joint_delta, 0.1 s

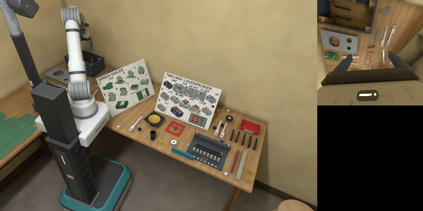R joints -33 33 87 0 61 23, 555 319 1112, 0 0 -100, 17 -99 0, 110. Torso joints 599. Base. Camera -745 -741 2012, 70 23 -68, 36 -93 5

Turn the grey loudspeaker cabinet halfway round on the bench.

R500499501500500500500 B531500500
